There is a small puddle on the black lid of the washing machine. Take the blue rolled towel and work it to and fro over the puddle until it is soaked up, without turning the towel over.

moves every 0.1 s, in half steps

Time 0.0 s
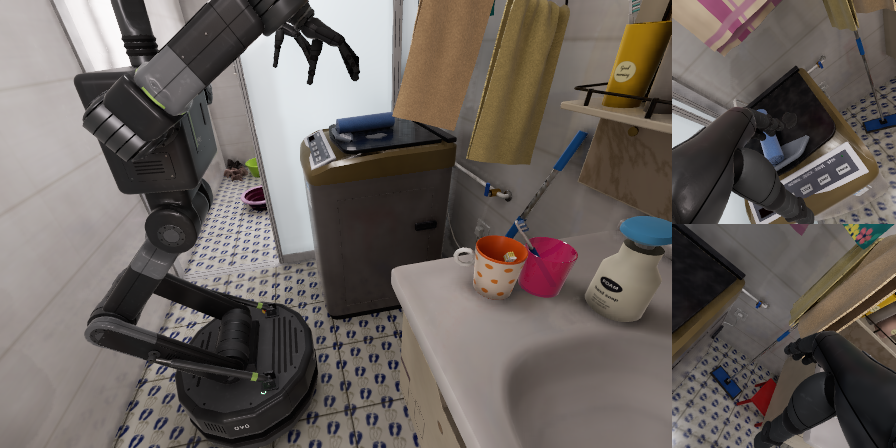C532 R497522474500600500599500516096t515488623i521606624m504606625r487607622l472604602e478482391 L464514542500600500401500484096t515512623i521394624m504394625r487393622l472396602e377498574

R500498497 L500498497
L500498500
L502498509499494498500
L508498525493486495500
L514502544486476493500e497530508
L518508561482468492500e498538510
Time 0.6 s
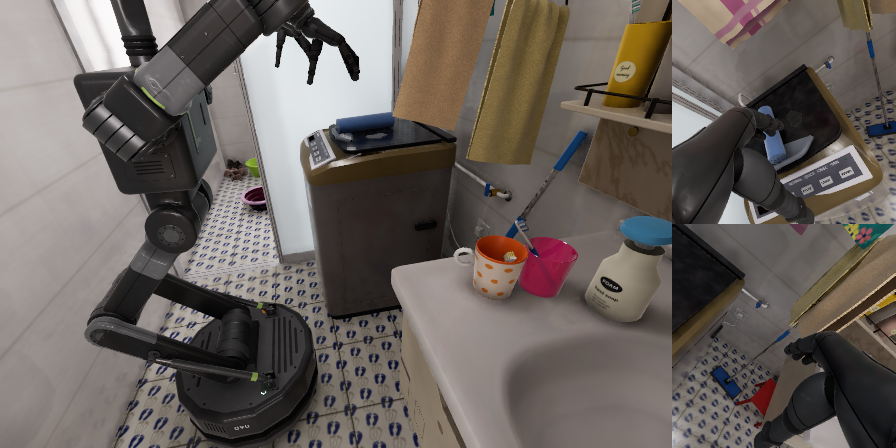C532 R497522474500600500599500516096t515488623i521606624m504606625r487607622l472604602e478482391 L465514546502600497402501478096t515512623i521394624m504394625r487393622l472396602e377501575

L524512577479460491500e500548513
L527522590477452491500e507558515
L533536600474446491500e513568515
L537550605471442491500e520574514
L544566607469438495500e529578512
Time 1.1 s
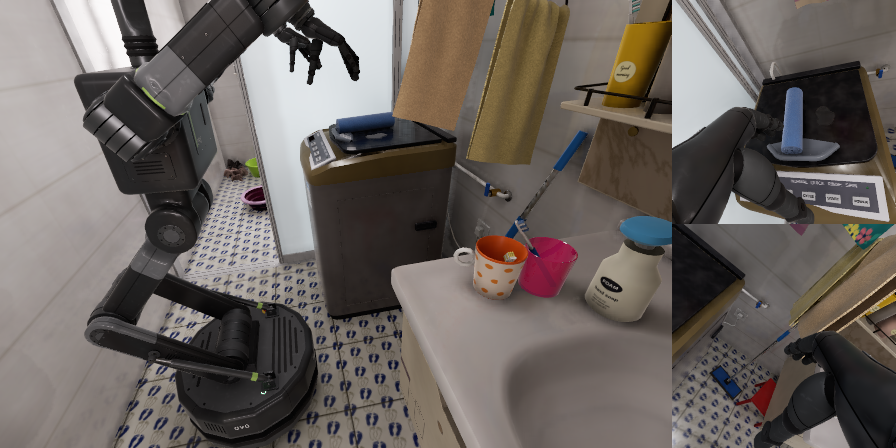C532 R497522474500600500599500516096t515488623i521606624m504606625r487607622l472604602e478482391 L472520567515597479418500442096t515512623i521394624m504394625r487393622l472396602e379516578

L551578599470438496500e546578511
L557592588473438499500e559576505
L567596575477440501500e571570500
L574596558483442504500e577560495
L578592541490444506500e582544491
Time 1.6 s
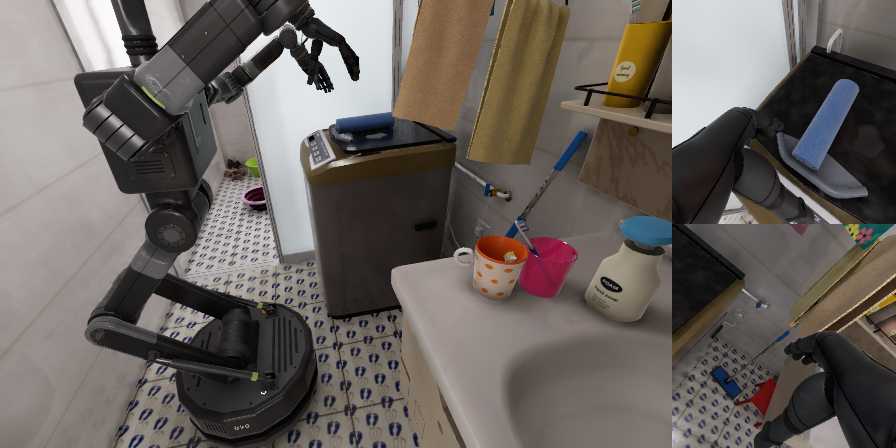C532 R497522474500600500599500516096t515488623i521606624m504606625r487607622l472604602e478482391 L489544591532589468463481409096t515512623i521394624m504394625r487393622l472396602e394534579

L579582527498448507500e588534485
R497498497 L580568516504452505500e589526481
L577550507511458504500e588516477
L574532500515462503500e581506475
L566514497518468500500e576496475
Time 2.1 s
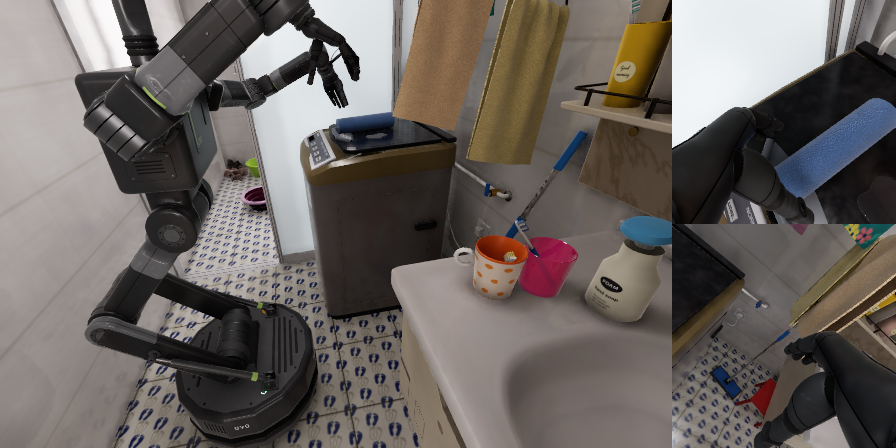C532 R497522474500600500599500516096t515488623i521606624m504606625r487607622l472604602e478482391 L509560597538591484501483402096t515512623i521394624m504394625r487393622l472396602e416539574

L557502493520472499500e566492475
L547490494520478496500e554490477
L539486493519482494500e544490481
L527484495515488495500e532490485
L517488496510492497500e521494490
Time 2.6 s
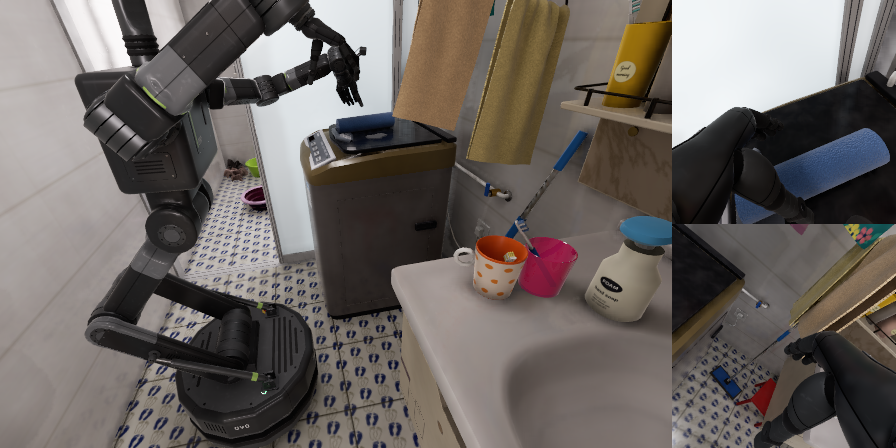C532 R497522474500600500599500516096t515488623i521606624m504606625r487607622l472604602e478482391 L520560596541591505518497402096t515512623i521394624m504394625r487393622l472396602e430537569

hold
hold
L499496498
hold
hold
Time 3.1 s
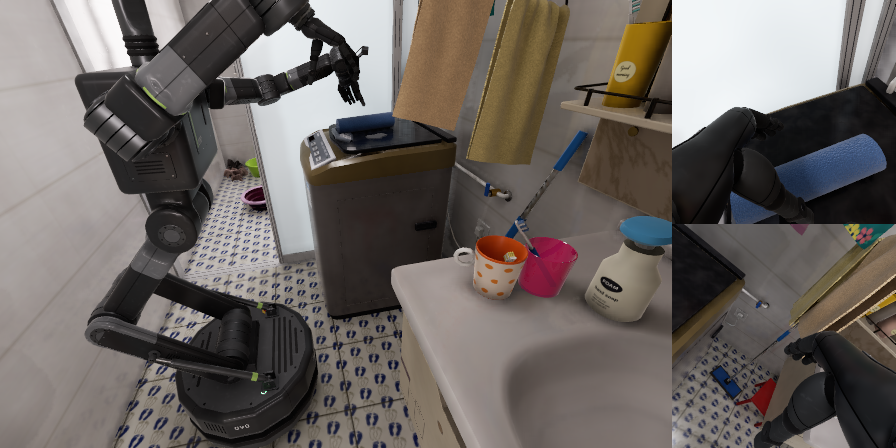C532 R497522474500600500599500516096t515488623i521606624m504606625r487607622l472604602e478482391 L522559597542591508521499402096t515512623i521394624m504394625r487393622l472396602e431537568

hold
hold
L499494496
L498492494
hold
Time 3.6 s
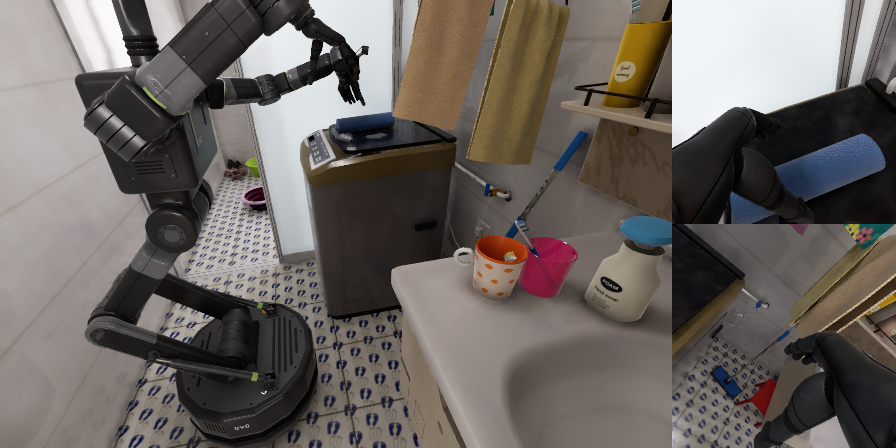C532 R497522474500600500599500516096t515488623i521606624m504606625r487607622l472604602e478482391 L522559596542591508521499402096t515512623i521394624m504394625r487393622l472396602e431537568

hold
hold
L497528500t500496501i500504501m500504500r500505500l500503502
L498558501m500505500
L500578503501500502500t500496501i500505501m500505500r500505500l500503502
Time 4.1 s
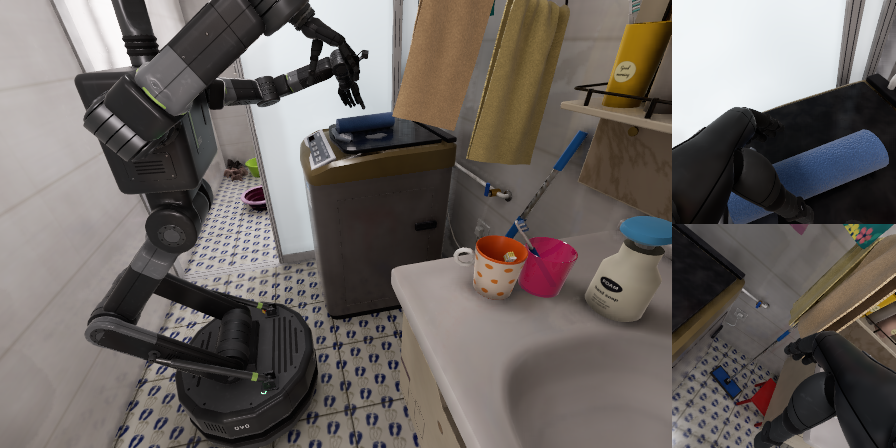C532 R497522474500600500599500516096t515488623i521606624m504606625r487607622l472604602e478482391 L522564596541591508521499402096t515509624i521398625m504397625r488397622l472398604e430539568

L500572503t500494500i500506500m500505500r500505500l500504502
L499560498t500494500m500505500r500505500
L497542497t500495500i500504500m500505500r500505500l500503501
L497524497t500495500i500505500m500505500r500505500
L499514498t500494500i500505500m500505500r500505500
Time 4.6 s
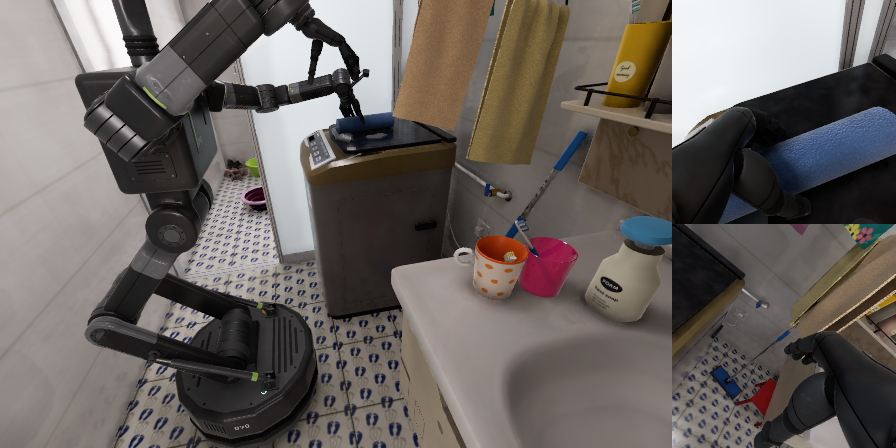C532 R497522474500600500599500516096t515488623i521606624m504606625r487607622l472604602e478482391 L522578597541591509521500402082t515502624i521405625m504404625r488404622l472403606e429544568

L499504498t500495500i500504500m500505500r500505500l500504502
Lt500495500i500505500m500505500r500505500l501509503
Lt500499500i500505500m500505500r500505500l501513503
Li500505500m500505500r500505500
Lt500491500i500503500m500501500r500505500l500501500
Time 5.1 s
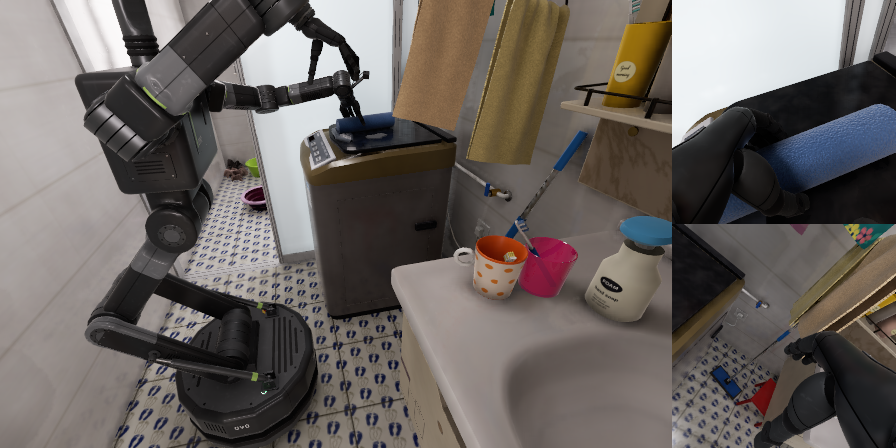C532 R497522474500600500599500516096t515488623i521606624m504606625r487607622l472604602e478482391 L522579597541591509521500402070t516498624i521414625m504413625r488413622l473415609e429545568

Lt501471498i500511500m500504500
Lt502455492i500519498m500508499r500505500
Lt502454490i500523497m500511498r500507500l500502501
Lt501456488i499527496m500516497l500505501
Lt501458488i499529495m500517497r501508499
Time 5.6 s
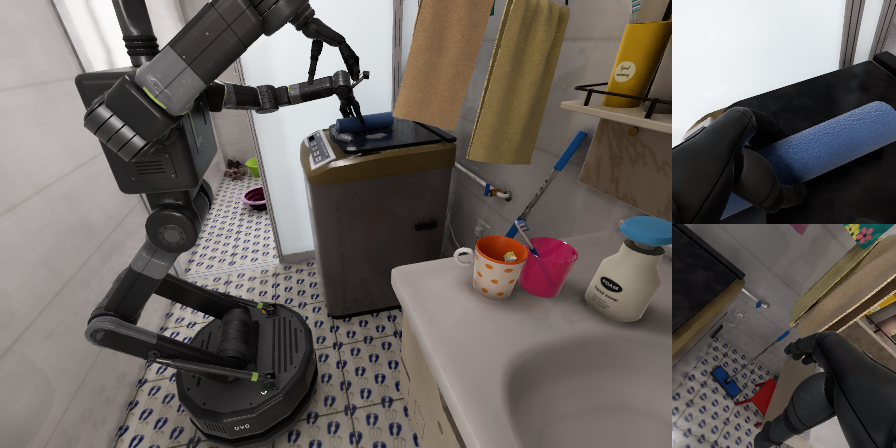C532 R497522474500600500599500516096t515488623i521606624m504606625r487607622l472604602e478482391 L522579597541591509521500402056t517486624i521415625m504414625r487415622l472415609e429545567

Lr501508499l501502500
Lt501463489r501509499l500501500
L497484497
L499470498t502460486i500529493m501517497r500508499l500501500
L499450498e505478503
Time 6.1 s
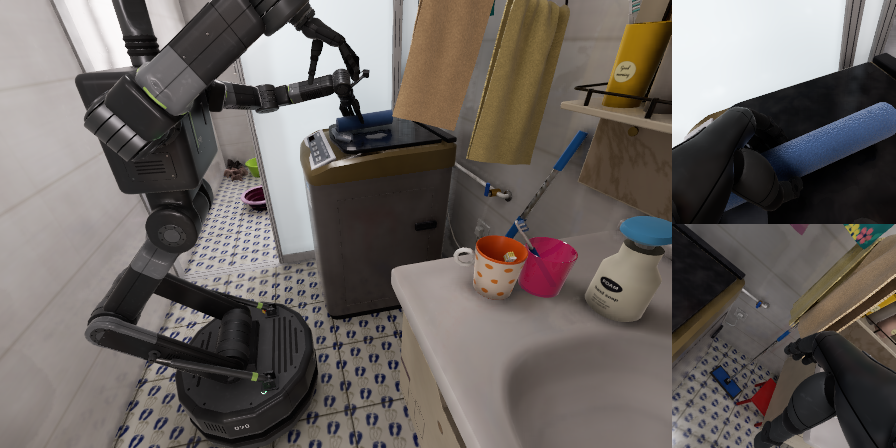C532 R497522474500600500599500516096t515488623i521606624m504606625r487607622l472604602e478482391 L522578597541591509521500402042t516479624i520422625m504421624r488422621l472418610e429544568

L499442498i500528493m500515498r500507499l500501500e505474503
L497456497t503462485i500525493r500507500
hold
Lr500506499l500501500
Lt502464486r500507499
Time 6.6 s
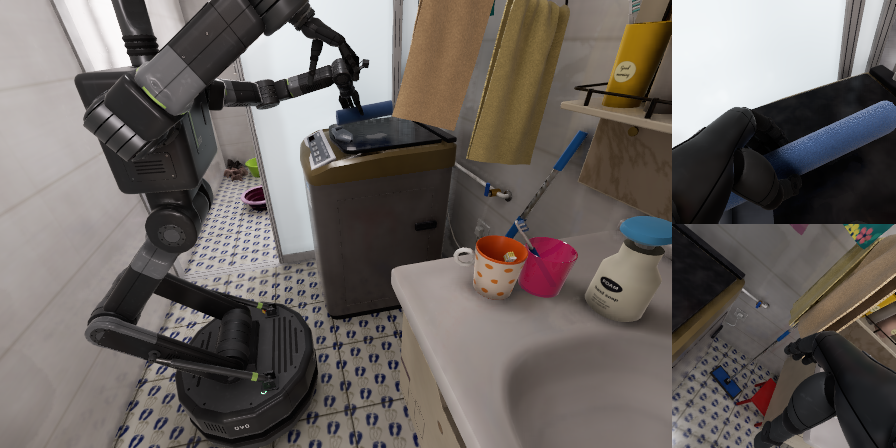C532 R497522474500600500599500516096t515488623i521606624m504606625r487607622l472604602e478482391 L522570597541591509521500402034t516476623i520427625m504427625r487427621l472419610e429541568

hold
L505490485
L519480460502504499500
L532478433502506499500
L544482413500508500500
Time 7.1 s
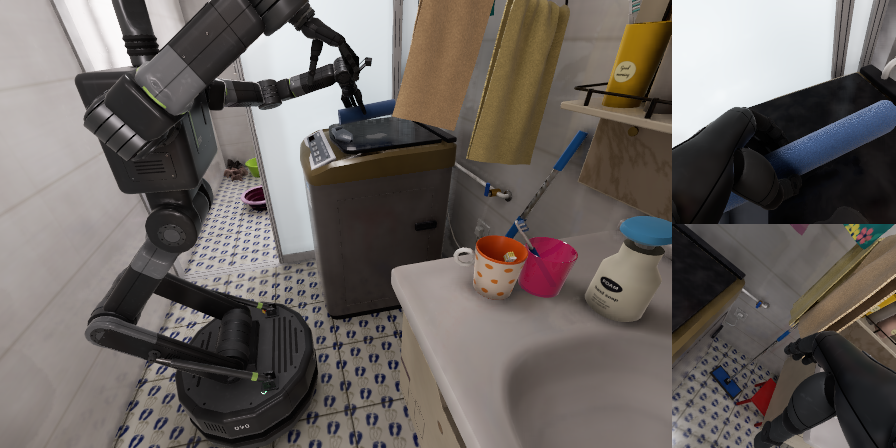C532 R497522474500600500599500516096t515488623i521606624m504606625r487607622l472604602e478482391 L525568593541591508519500402034t516476623i520427625m504427625r487428621l472420610e433541566

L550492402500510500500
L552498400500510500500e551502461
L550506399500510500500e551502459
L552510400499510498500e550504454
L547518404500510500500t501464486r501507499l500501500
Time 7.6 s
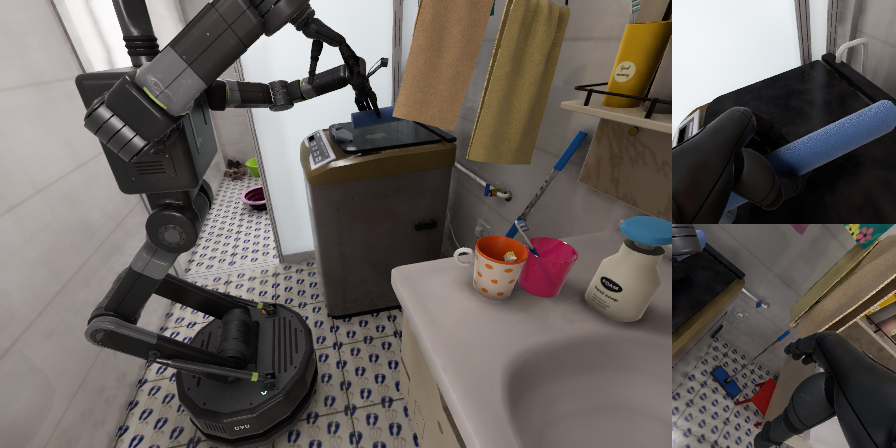C532 R497522474500600500599500516096t515488623i521606624m504606625r487607622l472604602e478482391 L539568566542591504510500401034t516476623i520427625m504427625r487428621l472420610e446542556

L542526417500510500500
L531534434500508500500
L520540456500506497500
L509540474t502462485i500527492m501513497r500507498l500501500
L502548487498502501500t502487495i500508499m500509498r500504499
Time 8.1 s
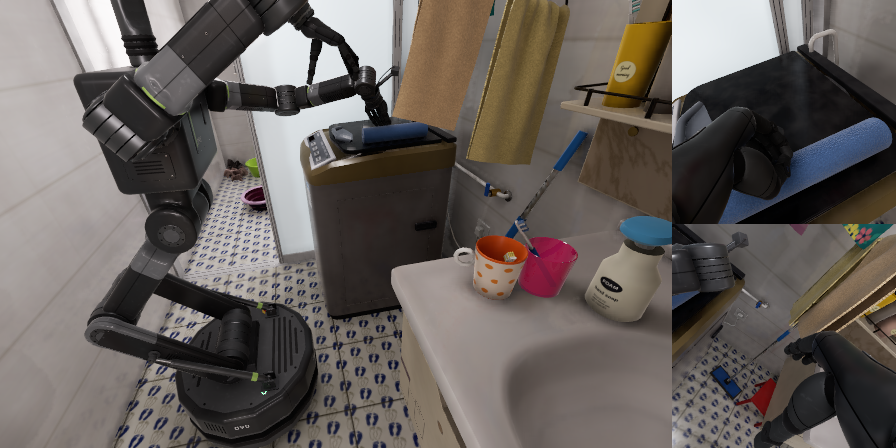C532 R497522474500600500599500516096t515488623i521606624m504606625r487607622l472604602e478482391 L547574552544590503505501400000t515450615i521444620m504436623r488434620l472421610e452545548

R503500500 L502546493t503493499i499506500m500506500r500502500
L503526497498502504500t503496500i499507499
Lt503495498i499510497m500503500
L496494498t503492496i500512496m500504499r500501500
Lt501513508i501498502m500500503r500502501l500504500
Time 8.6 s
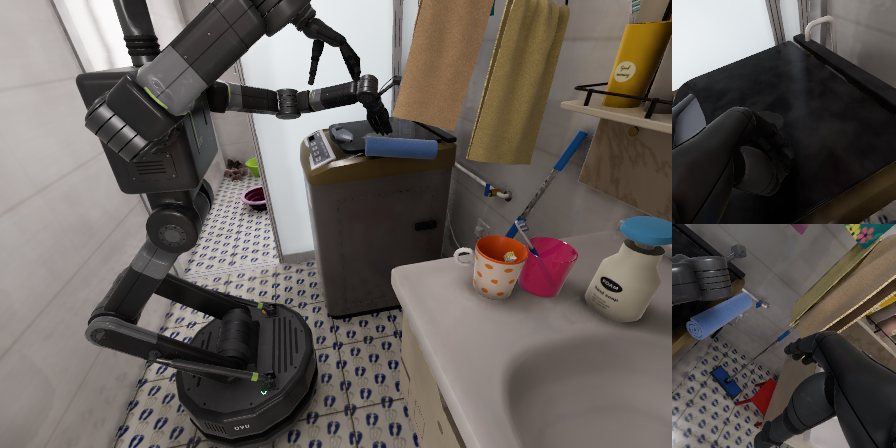C532 R498522474500600500599500516096t515488623i521606624m504606625r487607622l472604602e478482391 L547581551542591501503500400000t514449617i521444623m504443623r488436620l472421610e452548547

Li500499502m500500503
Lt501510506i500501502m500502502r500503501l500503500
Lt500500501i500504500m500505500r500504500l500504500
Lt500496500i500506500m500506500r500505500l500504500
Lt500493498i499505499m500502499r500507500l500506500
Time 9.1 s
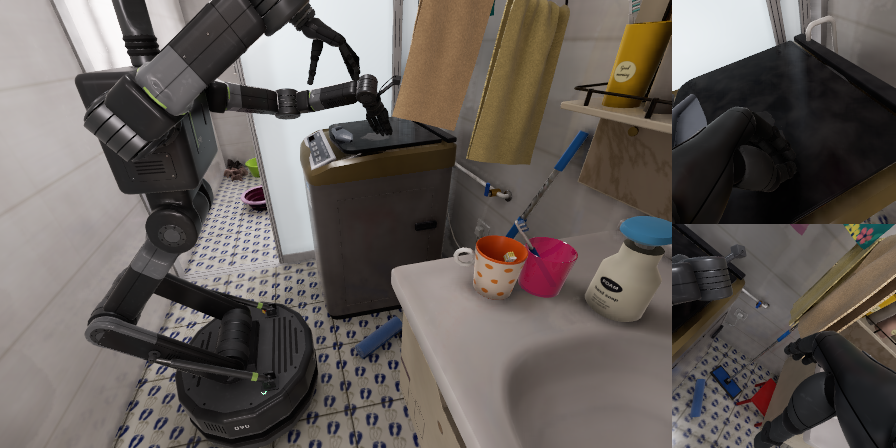C532 R497522475500600500599500516096t515488623i521606624m504606625r487607622l472604602e478482391 L547581551542591501504500400000t515458624i521446626m504447626r488441621l472428610e452548547

Lt502478490i499513495m500506497r500508500l500509500
Lt504468483i498518491m501508495l500513500
Lt503478490i499513494m501506497l500515500
Lt502490496i497507497m500503499
Lt500502500i497501500m499501500l501505499
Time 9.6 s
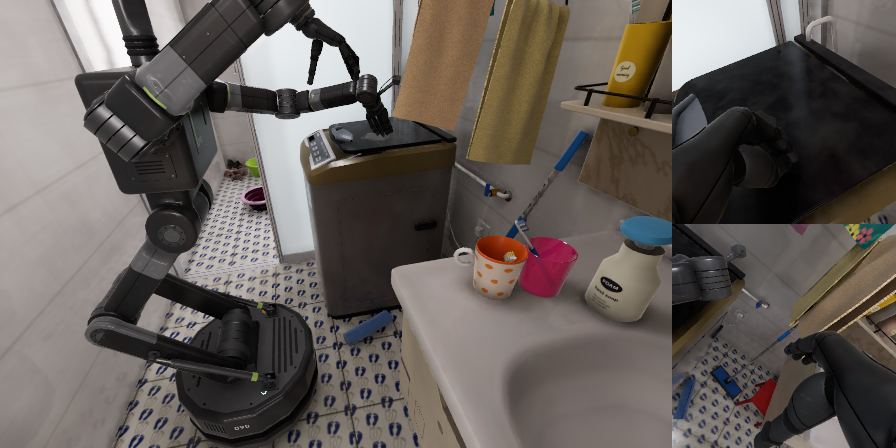C532 R497522474500600500599500516096t515488623i521606624m504606625r487607622l472604602e478482391 L547581551542591501504500400000t514450621i523449625m504448625r488449621l472445610e452548547

Lt501505501i499500500m499500500
R497496490 L496492493500502500500t501506501i500499500m500498500r499498501l500498500
R495494470 L492476478500510497500t500522505i501483504m500483504r498482504l497485503
R491492447 L485460461500518494500t500543505i503462503m498465505r499458503l497462499
R490490424 L477450443500526494500t501551499i500456498m500457501r499457500l500457494
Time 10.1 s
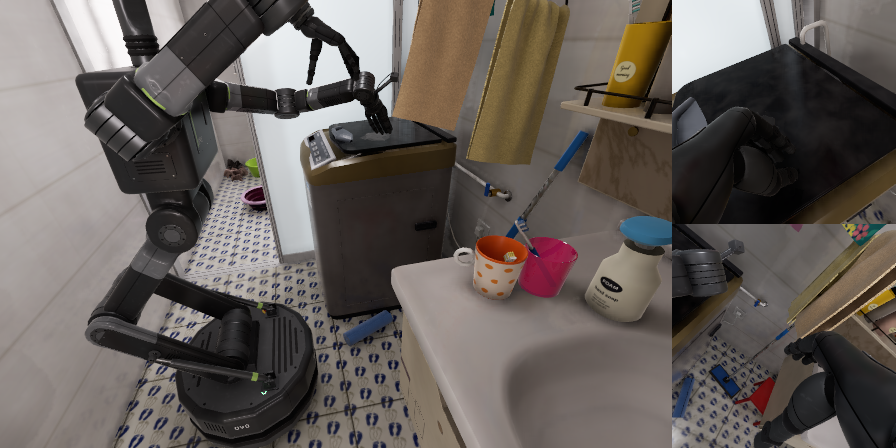C532 R497522471500600500599500516096t515488623i521606624m504606625r487607622l472604602e478482386 L546578549543590499499500400015t513466625i523436629m503436628r486437625l470437611e451547549

R489486410 L471454430498530494500t501539495i498468495m501464496r502471498l502470492
R488486394 L464468415496536498500t501520496i498482496r501484497l503487494
R487486387 L455488404493538501500t501508498r501491497l501494497e480506517
R486484383 L448498397490536506500e486506512
R486484385 L446504397489534509500t500499500i499499500e491510505
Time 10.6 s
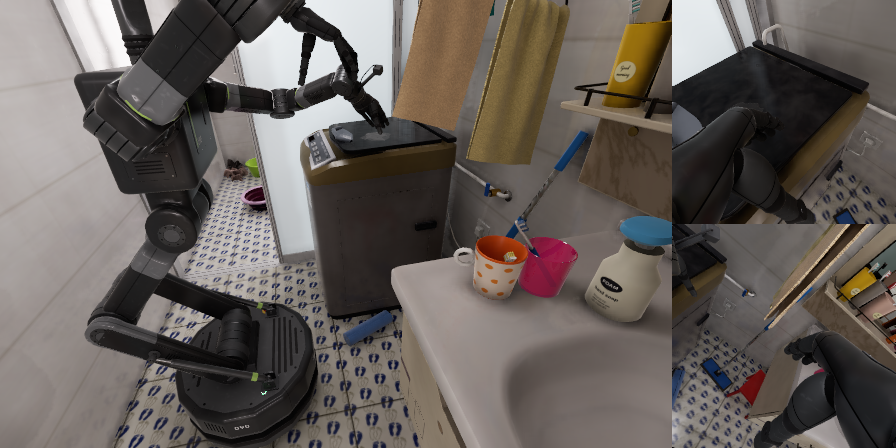C532 R494518444500600500599500516096t515488623i521606624m504606625r487607622l472604602e475484361 L536571526542589482469496405096t515513623i522394624m504393625r487394622l472398603e446548554

R486486383 L441508395489534509500r500499500e496514498
R488486384 L438510397489534509500e495518497
R486484383 L434512401489534509500e493516498
R486484388 L430514410489536509500e491516502
R487486398 L422516424491538511500e482514510
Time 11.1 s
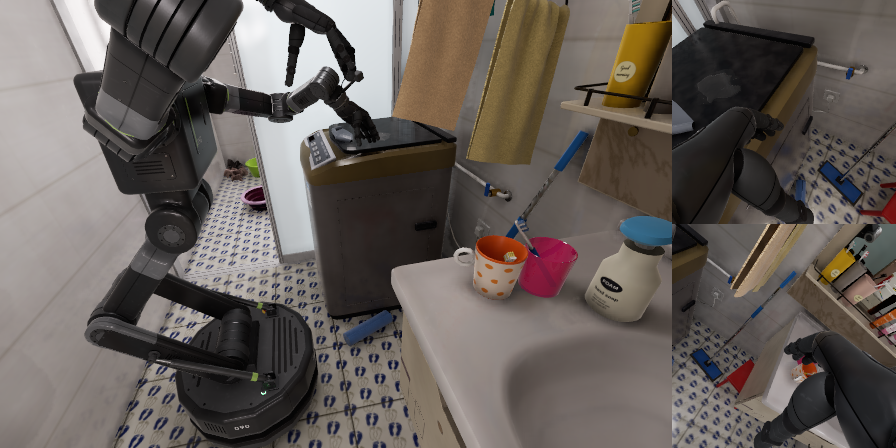C532 R491515415500600500599500516096t515488623i521606624m504606625r487607622l472604602e463492335 L520574500527589464443485419096t515512623i521394624m504393625r487393622l472397603e444552554

R488490415 L417522440495538512500e476514515
R492490436 L414528455500538513500
R493492456 L411538463506540513500
R496494477 L406548467509540513500
L405556469510538512500
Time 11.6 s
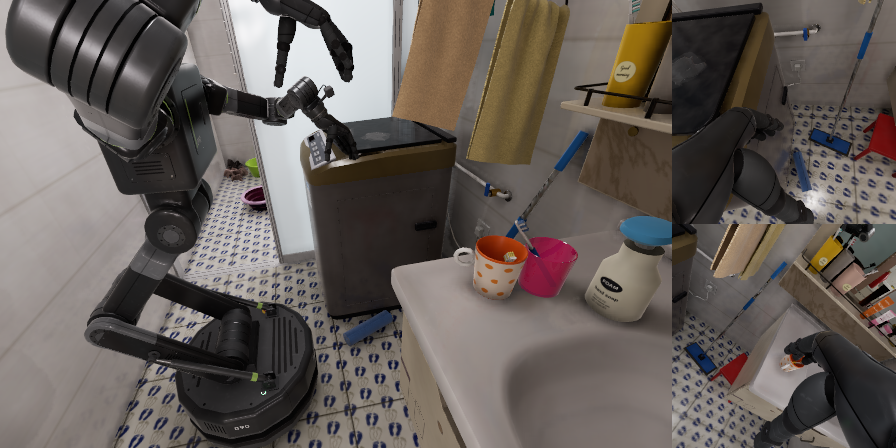C532 R490513399500600500599500516096t515488623i521606624m504606625r487607622l472604602e454498324 L498582487504592461421479442096t515512623i521394624m504393625r487393622l472397603e437556557

L404564471510538512500
L408570473510538512500e474518509
L414574474512538514500
L421578475512538514500
L435580479510538512500
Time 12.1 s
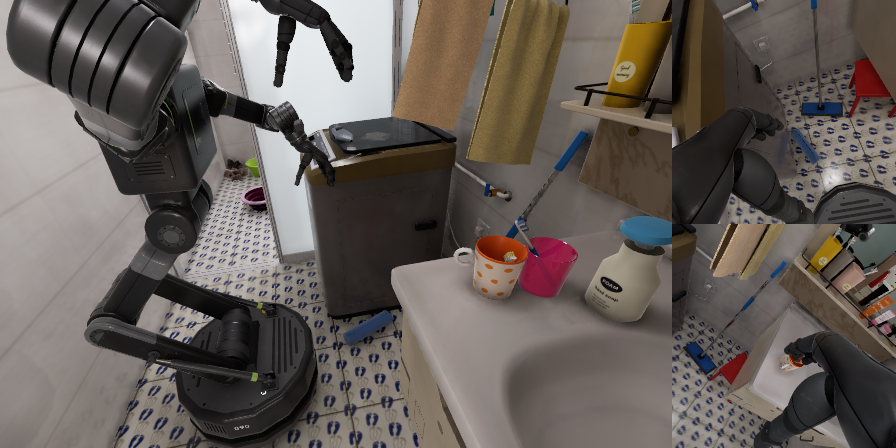C532 R490513399500600500599500516096t515488623i521606624m504606625r487607622l472604602e454498325 L474601481483595472409474468096t515512623i521394624m504393625r487393622l472397603e431562559

L450578485510538512500
L467576492512538508500
L475574495515538503500
L482574500517538498500e498512491
L481574503517538498500e501510492
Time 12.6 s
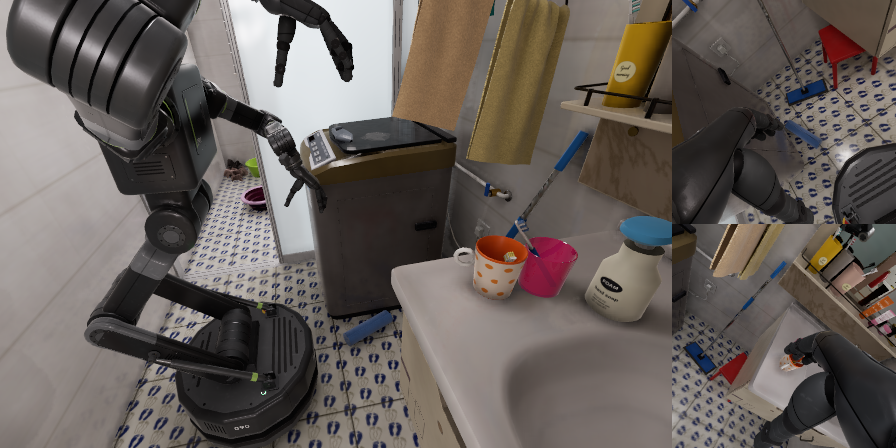C532 R490513399500600500599500516096t515488623i521606624m504606625r487607622l472604602e454498325 L465620479471595492404471496096t515512623i521394624m504393625r487393622l472397603e429567557

L484574506519538497500
L484578509519538497500
L487578509517538496500
L488580510516538497500
L488582508517538498500
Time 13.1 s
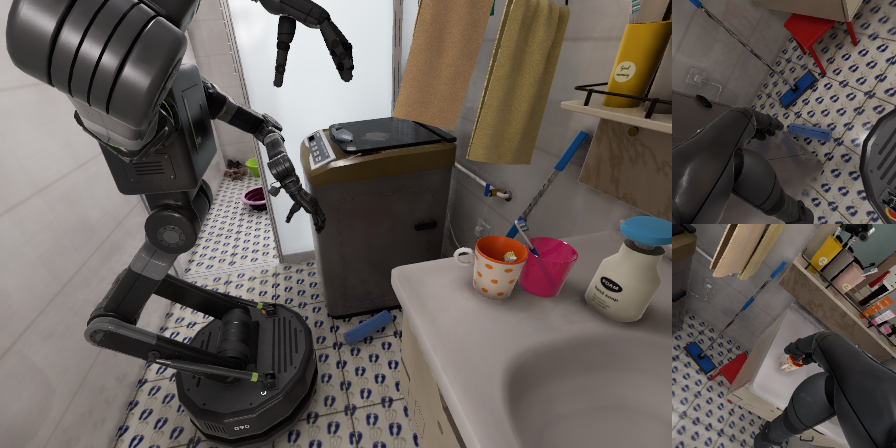C532 R490513399500600500599500516096t515488623i521606624m504606625r487607622l472604602e454498325 L462638481474595514407471521096t515512623i521394624m504393625r487393622l472397603e428571554

L491584505517538496500e507518478
L494586502516538494500e509520474
L502586499513538494500e509522474
L512588492509540492500e510526468
L525590489508540491500e513526463
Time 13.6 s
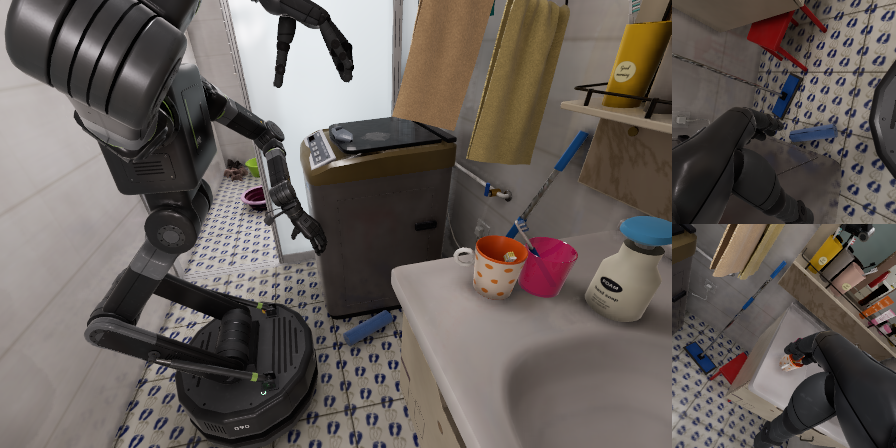C532 R490513399500600500599500516096t515488623i521606624m504606625r487607622l472604602e454498325 L462663482487593536419470550096t515512623i521394624m504393625r487393622l472397603e430577547

L538592486505540490500e519526455
L545590482505540490500e523526446
L548582482503536492500e523524444
L545572482503530492500e520522443
L536558487502524493500
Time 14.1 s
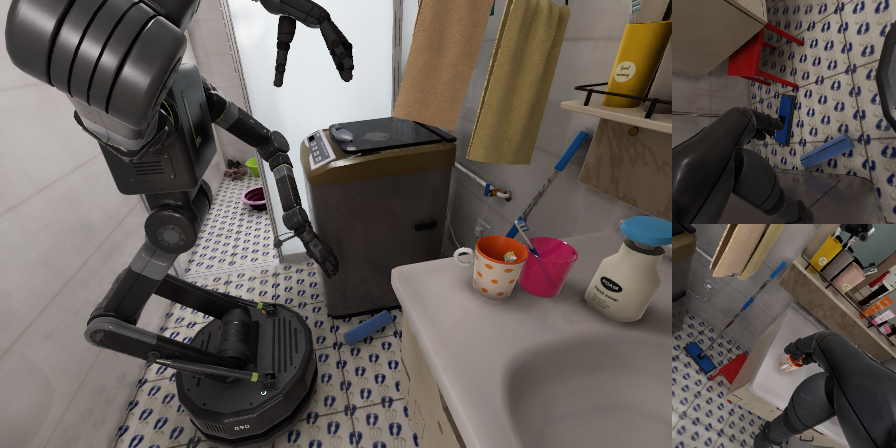C532 R490513399500600500599500516096t515488623i521606624m504606625r487607622l472604602e454498325 L474684479506591541437472572096t515512623i521394624m504393625r487393622l472397603e436583534

L525540489502516496500
L515518495500508497500
hold
hold
L498498501
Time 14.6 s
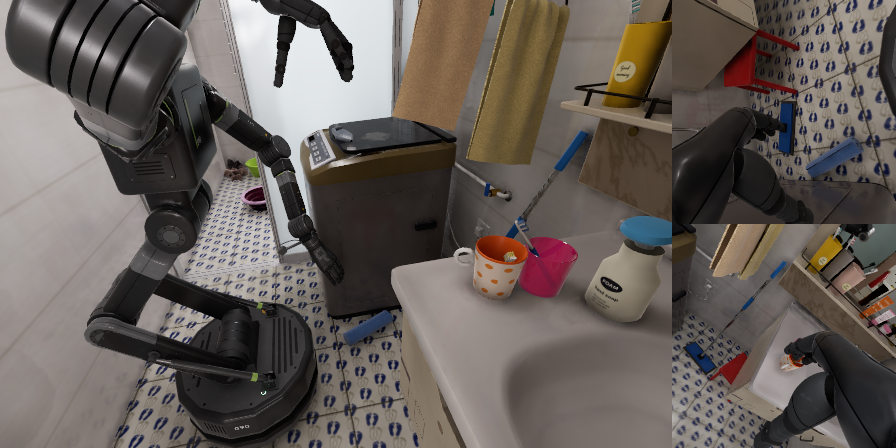C532 R490513399500600500599500516096t515488623i521606624m504606625r487607622l472604602e454498325 L477690477512590542442472577096t515512623i521394624m504393625r487393622l472397603e437585529

hold
hold
R498498504 L500500503
L501502504
hold
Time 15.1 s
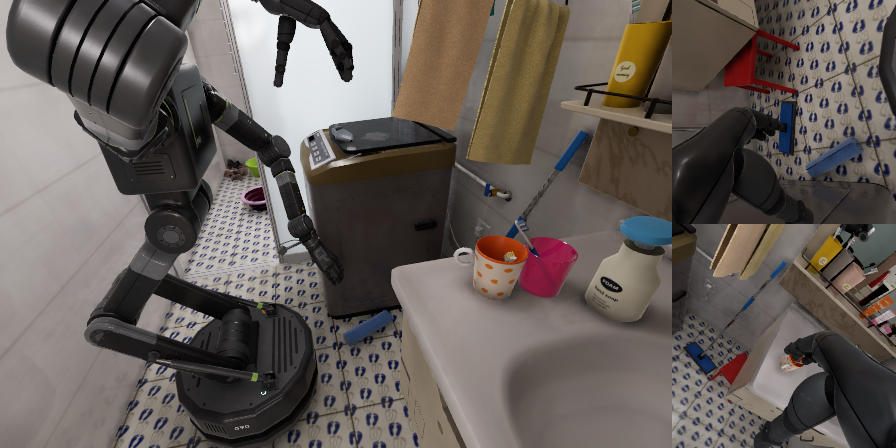C532 R490513399500600500599500516096t515488623i521606624m504606625r487607622l472604602e454498325 L477690477512590541442472577096t515512623i521394624m504393625r487393622l472397603e437585529

hold
hold
hold
hold
Le475516505
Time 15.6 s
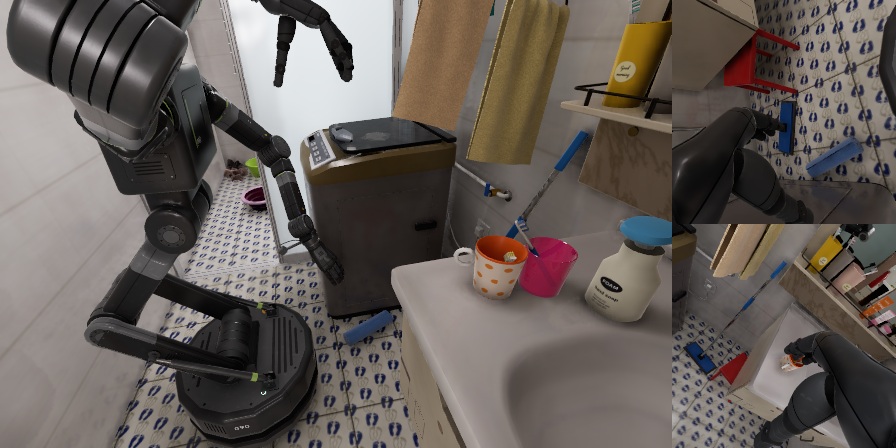C532 R490513399500600500599500516096t515488623i521606624m504606625r487607622l472604602e454498325 L477690478512590541442472577096t515512623i521394624m504393625r487393622l472397603e437585529

Le456528506
L496500501e446532504
R498496501 L498498501e449530499
Le449530496
Le448530492
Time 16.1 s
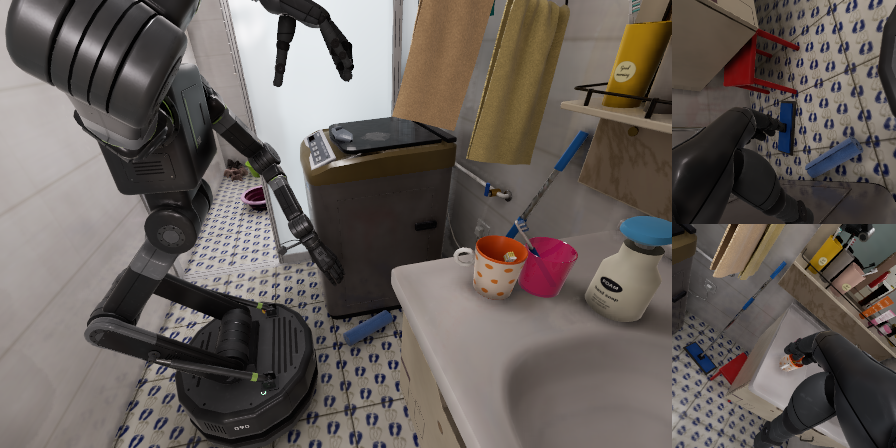C532 R490513399500600500599500516096t515488623i521606624m504606625r487607622l472604602e454498325 L477690477511590541442472577096t515512623i521394624m504393625r487393622l472397603e425592529

Le450528488
Le450528482
Le451526479
Le449526475
Le451524471
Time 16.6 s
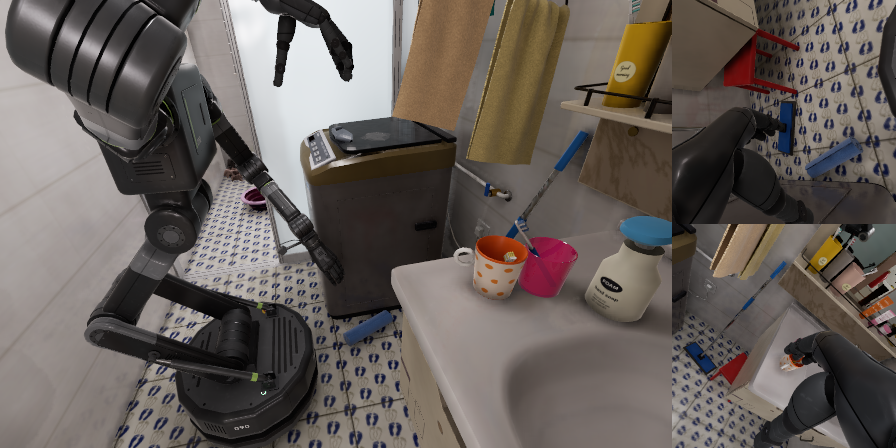C532 R490513399500600500599500516096t515488623i521606624m504606625r487607622l472604602e454498325 L477690477511590541442472577096t515512623i521394624m504393625r487393622l472397603e413599525

Le453524467
Le457520465
hold
hold
hold
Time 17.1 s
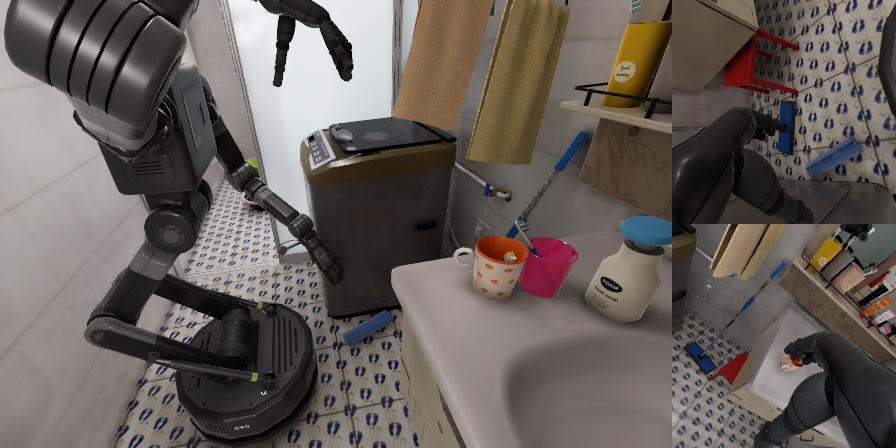C532 R490513399500600500599500516096t515488623i521606624m504606625r487607622l472604602e454498325 L477690478511590541442472577096t515512623i521394624m504393625r487393622l472397603e405603519

hold
hold
hold
hold
R500504503 L500504500e497506497
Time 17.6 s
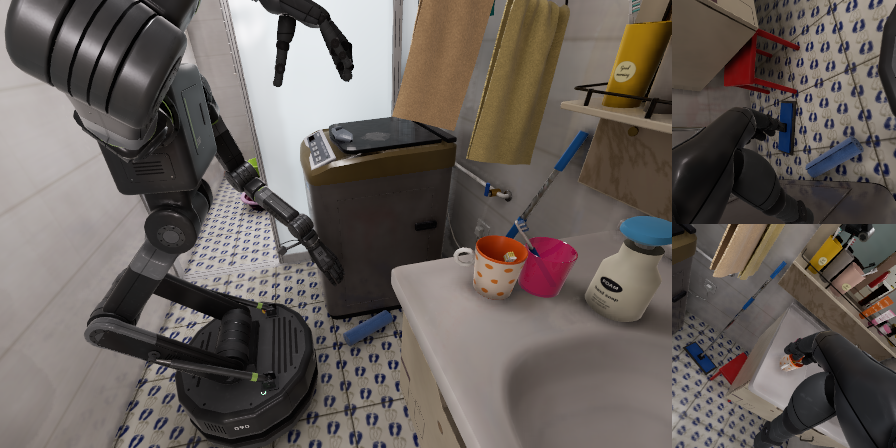C532 R490513399500600500599500516096t515488623i521606624m504606625r487607622l472604602e454498325 L477690477512590541442472577096t515512623i521394624m504393625r487393622l472397603e405603519

R500514503e514524504 L498514501e495516497
R503524503e522542507 L498526501e495528497
R503534503e525552508 L498534501e496540501
R503542503e526560506 L497542500e497548500
R503552503498500501500e526564506 L496552501e499550498
